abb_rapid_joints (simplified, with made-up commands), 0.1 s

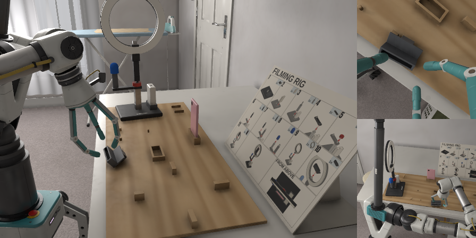R joints 120 84 -86 128 -85 85 -68, 480 -275 85, 28 14 -95, 39 -92 -3, 62, tips 0 -60 199, 21 8 200, -25 15 199. Torso joints 141. Base. Camera 707 -1001 476, -3 92 -39, 100 4 0
MoveAbsJ [119.6,84.5,-86.1,128.3,-84.7,84.6,-67.8], v10, fine, tool0;
g_MoveTo 61.8;
Set_thumb [0.0,-60.2,199.5];
Set_index [21.1,8.1,199.6];
Set_middle [-25.0,14.8,199.5];
Set_torso [141.1];
Set_base [0.0,0.0,0.0];

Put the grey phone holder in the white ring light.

MoveAbsJ [119.2,84.4,-86.3,129.1,-86.6,84.7,-67.4], v80, fine, tool0;
g_MoveTo 61.5;
Set_thumb [0.0,-60.1,199.4];
Set_index [20.9,7.9,199.5];
Set_middle [-24.7,14.6,199.4];
